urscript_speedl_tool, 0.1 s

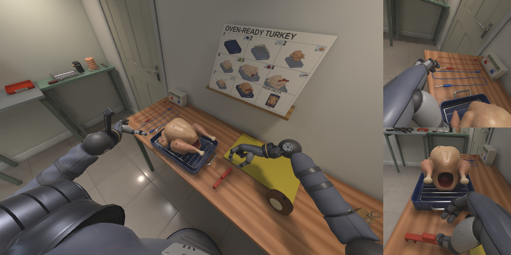R 205 548 305, -50 82 -28, -57 -7 82, 27, tips 15 26 124, 23 68 125, 7 68 125, -10 40 66, -21 39 60. L -259 441 432, 59 57 57, 76 -14 -63, 96, tips 16 37 106, 21 -130 107, 4 -130 108, -12 -131 104, -30 -123 86. Base. Camera 1533, 0 72 70, 100 0 0

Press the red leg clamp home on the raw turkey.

speedl(in_tool([-0.004, -0.006, 0.088, -0.04, -0.48, -0.47]), a=5) # right
rq_move(184) # right
set_thumb([0.000, 0.000, 0.000]) # right
set_index([0.000, 0.000, 0.000]) # right
set_middle([0.000, 0.000, 0.000]) # right
set_ring([0.000, 0.000, 0.000]) # right
set_little([0.000, 0.000, 0.000]) # right
speedl(in_tool([0.000, 0.000, 0.000, 0.00, 0.00, 0.00]), a=5) # left
rq_move(0) # left
set_thumb([0.000, 0.000, 0.000]) # left
set_index([0.000, 0.000, 0.000]) # left
set_middle([0.000, 0.000, 0.000]) # left
set_ring([0.000, 0.000, 0.000]) # left
set_little([0.000, 0.000, 0.000]) # left
set_base([0.000, 0.000, 0.00])
